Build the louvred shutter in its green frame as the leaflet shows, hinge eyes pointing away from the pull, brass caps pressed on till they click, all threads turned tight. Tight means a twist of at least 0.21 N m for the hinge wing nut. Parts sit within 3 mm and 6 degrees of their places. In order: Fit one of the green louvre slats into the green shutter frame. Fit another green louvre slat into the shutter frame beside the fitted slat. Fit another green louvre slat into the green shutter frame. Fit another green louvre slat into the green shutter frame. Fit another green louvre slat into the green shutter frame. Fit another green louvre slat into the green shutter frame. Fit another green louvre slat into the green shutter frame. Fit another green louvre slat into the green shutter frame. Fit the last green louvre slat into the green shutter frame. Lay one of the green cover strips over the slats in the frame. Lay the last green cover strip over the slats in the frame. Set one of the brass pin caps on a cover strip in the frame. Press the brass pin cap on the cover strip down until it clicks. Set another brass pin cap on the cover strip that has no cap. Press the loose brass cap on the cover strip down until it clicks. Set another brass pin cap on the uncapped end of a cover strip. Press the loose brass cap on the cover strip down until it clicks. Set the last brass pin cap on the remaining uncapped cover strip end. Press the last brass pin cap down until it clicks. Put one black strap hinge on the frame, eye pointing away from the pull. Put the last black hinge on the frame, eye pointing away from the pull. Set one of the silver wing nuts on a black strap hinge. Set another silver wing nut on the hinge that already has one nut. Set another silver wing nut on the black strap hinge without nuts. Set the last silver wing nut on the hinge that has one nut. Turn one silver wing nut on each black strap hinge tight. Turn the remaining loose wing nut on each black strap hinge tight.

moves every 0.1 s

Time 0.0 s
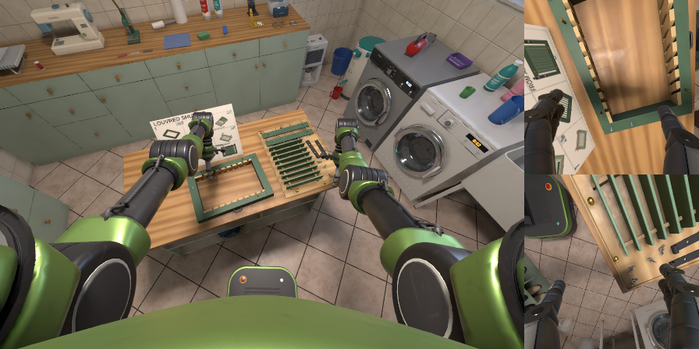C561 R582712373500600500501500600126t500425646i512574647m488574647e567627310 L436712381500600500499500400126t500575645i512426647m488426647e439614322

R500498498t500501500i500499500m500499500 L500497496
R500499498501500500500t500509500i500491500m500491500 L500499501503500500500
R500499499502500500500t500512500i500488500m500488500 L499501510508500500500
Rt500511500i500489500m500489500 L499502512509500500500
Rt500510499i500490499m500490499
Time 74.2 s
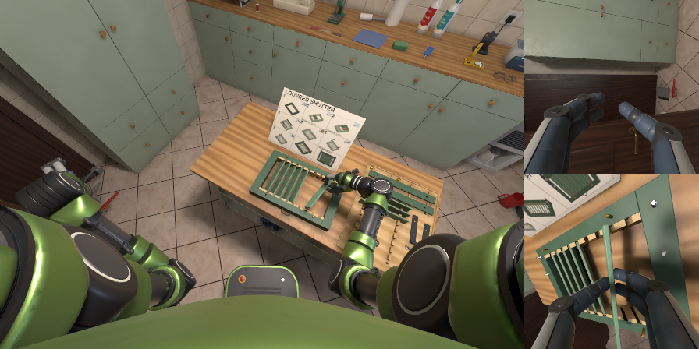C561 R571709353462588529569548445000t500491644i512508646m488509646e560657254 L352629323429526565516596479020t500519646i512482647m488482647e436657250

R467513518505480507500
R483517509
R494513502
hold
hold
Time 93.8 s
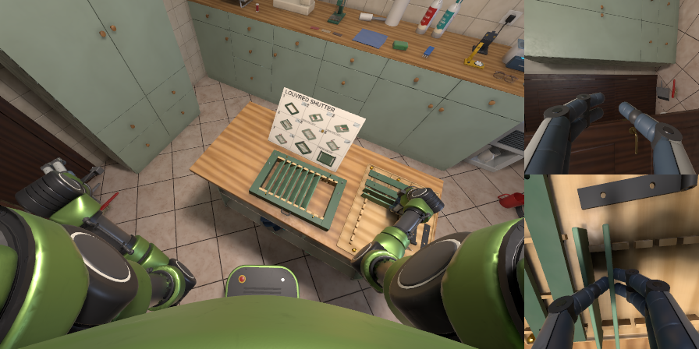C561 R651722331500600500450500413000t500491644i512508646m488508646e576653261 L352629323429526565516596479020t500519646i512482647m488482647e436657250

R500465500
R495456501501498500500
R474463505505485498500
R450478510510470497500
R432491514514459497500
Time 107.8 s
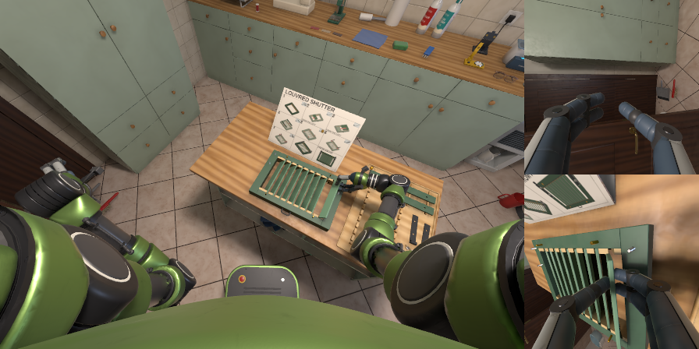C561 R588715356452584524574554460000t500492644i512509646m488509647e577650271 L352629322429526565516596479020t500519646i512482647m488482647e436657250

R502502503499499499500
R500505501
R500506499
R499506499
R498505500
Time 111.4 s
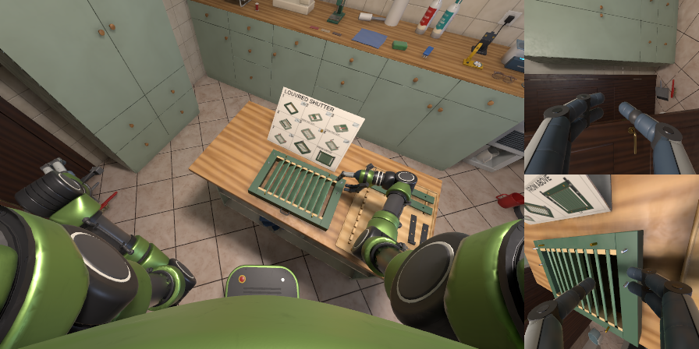C561 R593710354453585522575552460044t500469645i512529646m488530647e580649270 L353630322429527565517596479020t500519646i512482647m488482647e438657248

B485460501
B482451501
B479445501
B478441501
B477440502
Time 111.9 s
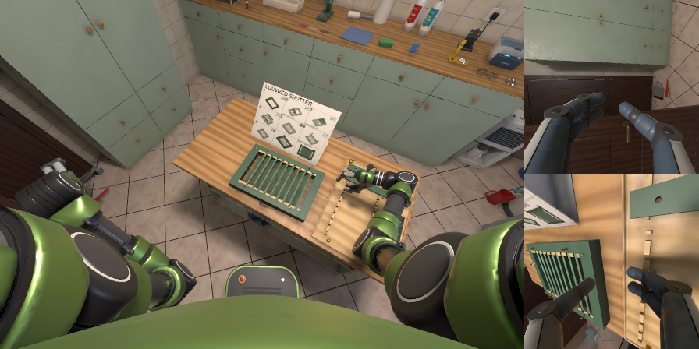C561 R592710355452585523575553460044t500469645i512529646m488530647e578649271 L352629322429526565516596479020t500519646i512482647m488482647e436657249

B478441502
B479444502
B481449501
B483456501
B487466501
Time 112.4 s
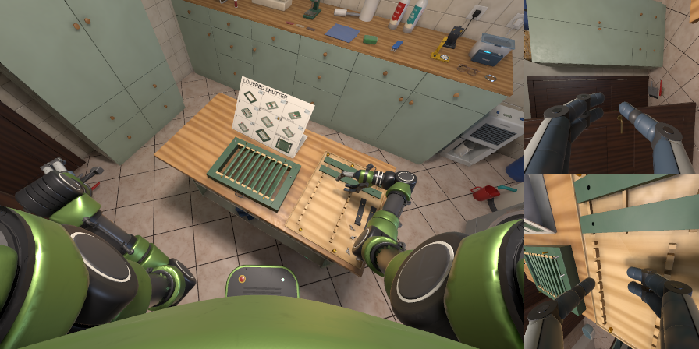C561 R591711355452585523575553460044t500469645i512529646m488530647e577649272 L351628323429526565516597479020t500519646i512482647m488482647e435657250

B491476501
B496488500
hold
hold
hold
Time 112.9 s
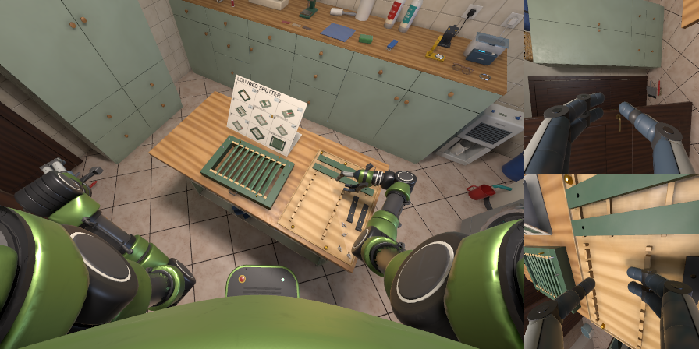C561 R591710355452585523575553460044t500469645i512529646m488530647e577650272 L351629323429526565516596479020t500519646i512482647m488482647e435657250

hold
hold
hold
hold
hold
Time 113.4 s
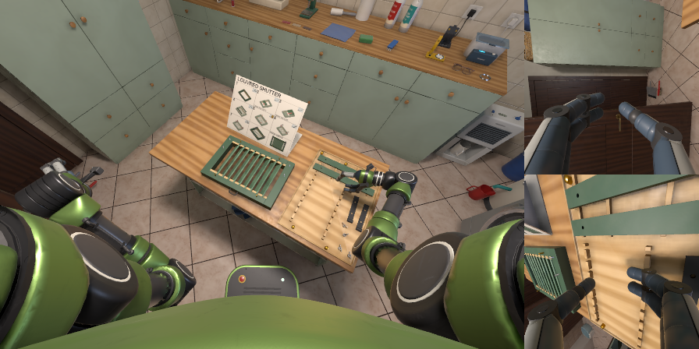C561 R592710355452585523575553460044t500469645i512529646m488530647e577650272 L352629322429526565516596479020t500519646i512482647m488482647e436657250

hold
hold
hold
hold
R501499500500494498500
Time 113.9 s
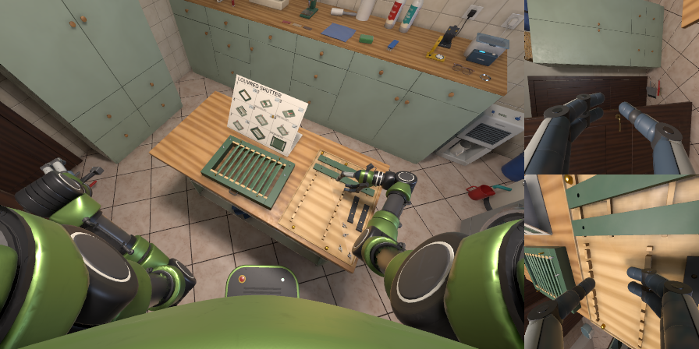C561 R592710355453585523575553460044t500469645i512529646m488530647e578649271 L352629322429526565516596479020t500519646i512482647m488482647e436657249

R501499502501488494500
R500499503502477489500
R499499502503470483500
R495499496507466474500
R491499488512465466500
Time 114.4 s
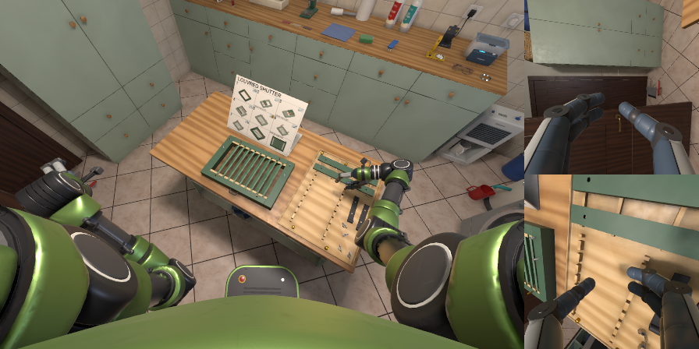C561 R592711355464593512592537490044t500469645i512529646m488530647e579647278 L352629322429526565516596479020t500519646i512482647m488482647e436657249

R488500481517465462500
R487499478519465462500
R491499481517462465500
R495499486513458468500
R500500492509454471500
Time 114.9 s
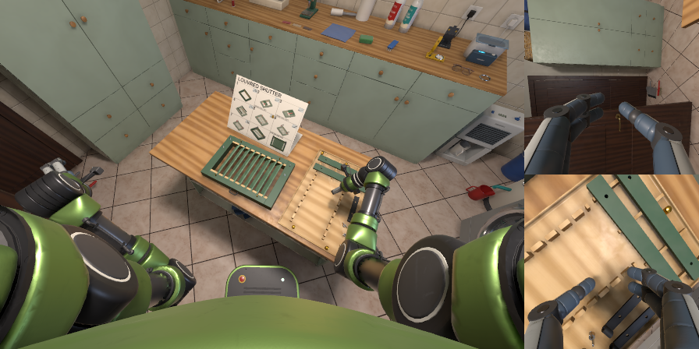C561 R589711349506595530587480546044t500469645i512529646m488530647e564655263 L352629323429526565516596479020t500519646i512482647m488482647e437657250

R502501496505452473500
R504501500501450475500
R506500503496450477500
R507500507491449479500
R508500511487450481500
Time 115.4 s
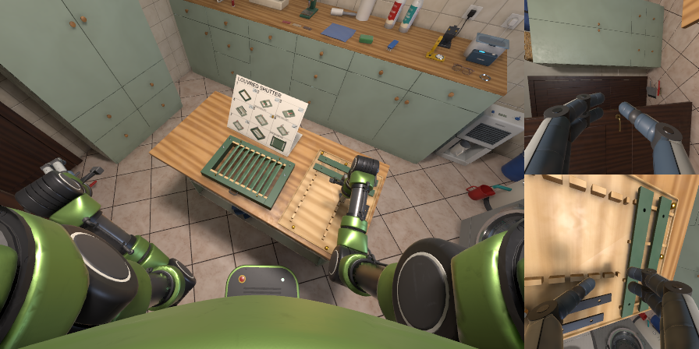C561 R591711349514591540529458586044t500469645i512529646m488530647e560655261 L352629323429526565516596479020t500519646i512482647m488482647e436657250

R509500518481451484500
R510500524476452487500
R511499531470454490500
R511500533467456491500
R509499530469455492500
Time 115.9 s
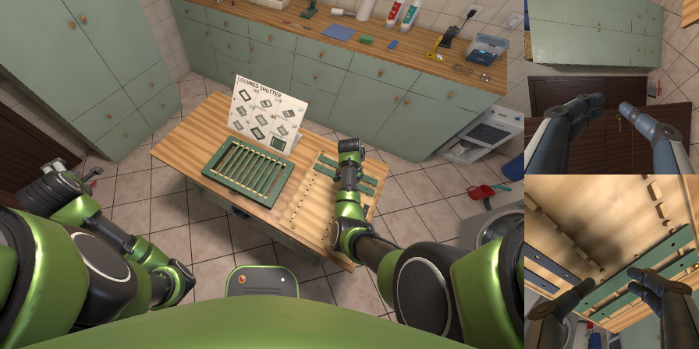C561 R595712358511598517455489589044t500469645i512529646m488530647e562648284 L352629323429526565516596479020t500519646i512482647m488482647e436657250

R507499523474453494500
R506499515482449497500
R505500510489447500500
R505500506495445503500
R504501504499445505500
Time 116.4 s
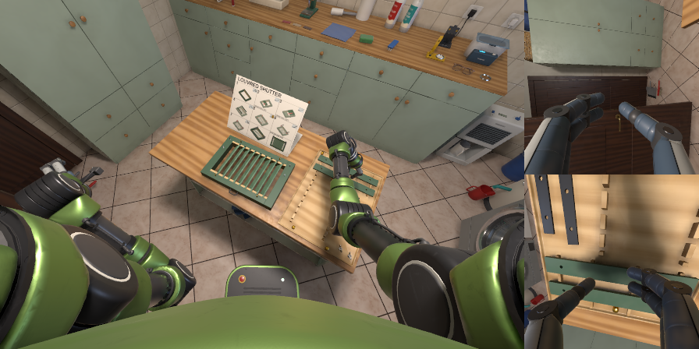C561 R598712367514599495407515534044t500469645i512529646m488530647e561644289 L352629322429526565516596479020t500519646i512482647m488482647e436657249

R505501504500444506500
R505501505500444506500
R505500506499444506500
R505500506498445505500
R505499506498449505500
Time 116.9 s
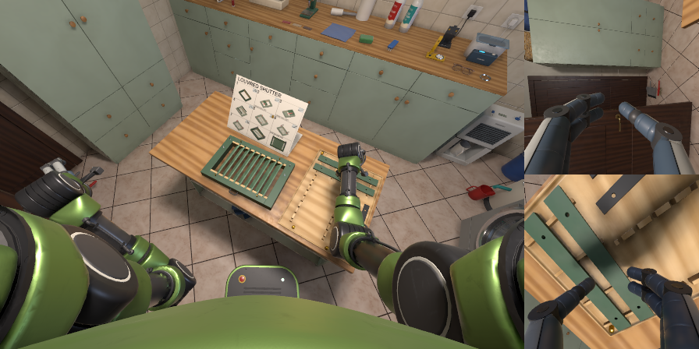C561 R599713370505600501412505452044t500469645i512529646m488530647e562651276 L352629322429526565516596479020t500519646i512482647m488482647e436657249

R504501505498456504500
R504506503499469502500
R502512501499481501500
R501511500
hold
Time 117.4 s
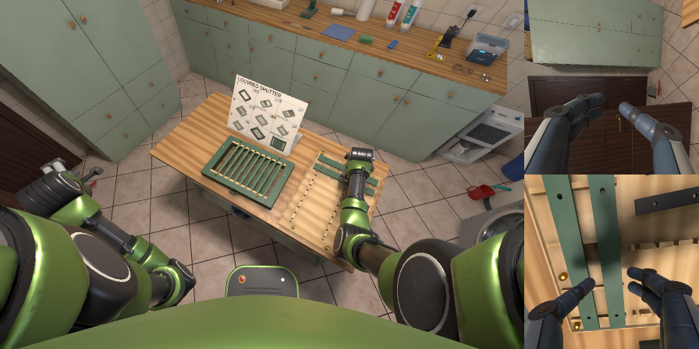C561 R600716372501600500448500415044t500469645i512529646m488530647e564651275 L352629322429526565516596479020t500519646i512482647m488482647e436657249

hold
R500500498
hold
hold
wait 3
R500505499
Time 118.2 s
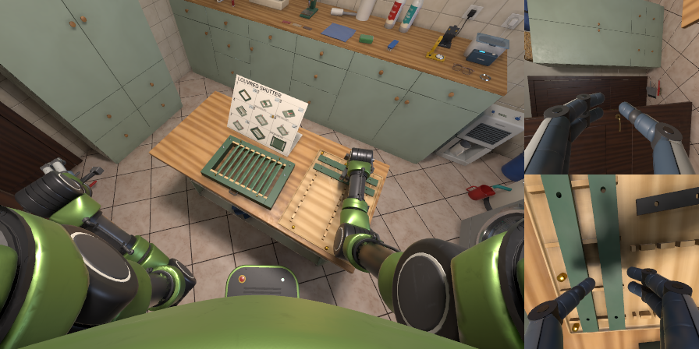C561 R600717372500600500449500414044t500469645i512529646m488530647e564651275 L352629322429526565516596479020t500519646i512482647m488482647e436657249

R500512499
R500520499501500501500
R500525499
R501524499
R501520499
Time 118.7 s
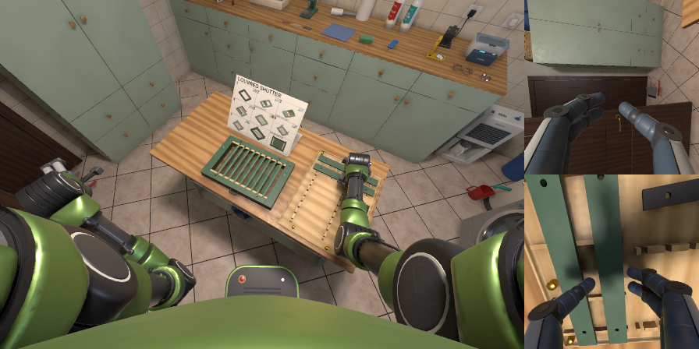C561 R600725372499600500449500414044t500469645i512529646m488530647e565650276 L352629322429526565516596479020t500519646i512482647m488482647e436657249

R500512499
hold
hold
Rt500503500i500496500m500496500
Rt500504500m500495500
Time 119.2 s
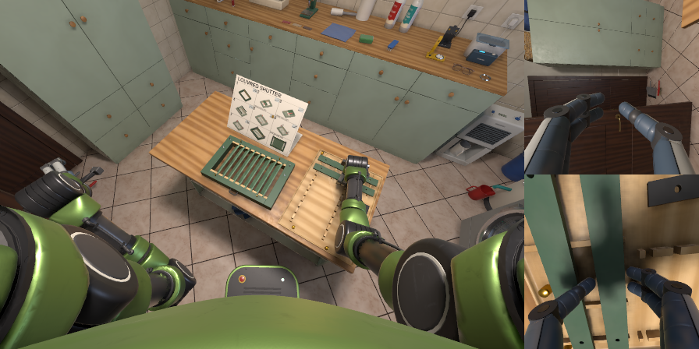C561 R600728372499600500449500414041t500470645i512528646m488528647e565650277 L352629322429526565516596479020t500519646i512482647m488482647e436657249

Ri500496500
Rt500504500i500496500m500495500
Rt500504500i500496500m500495500
Rt500499500i500499500m500501500
Rt500504499i500498499m500497499
Rt500509498i500494499m500493498
R500498499t500513496i500491497m500490497
R500489499i500491498
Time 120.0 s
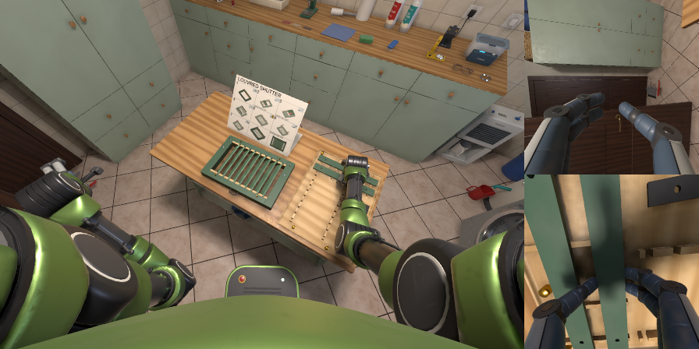C561 R600728372499600500449500414033t500474645i512524646m488524646e565650277 L352629322429526565516596479020t500519646i512482647m488482647e436657249

R500478499t500512496i500490497m500489497
R498460500t500512497
R491449499
R468457498500499500500
R442474496
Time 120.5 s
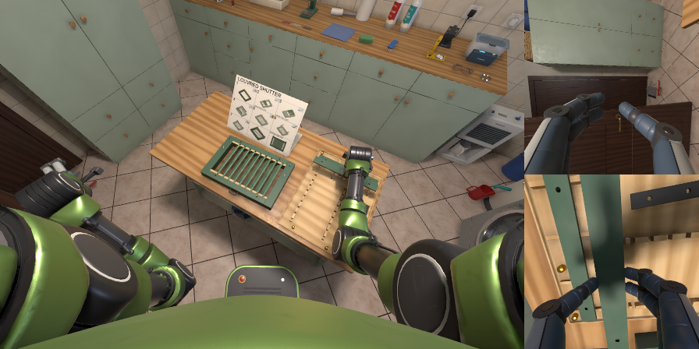C561 R597713372500600501449501414033t500474645i512524646m488524646e563652273 L352629322429526565516596479020t500519646i512482647m488482647e436657249

R423490495
R416496495
R414499495500499500500
R415500495
R415500495
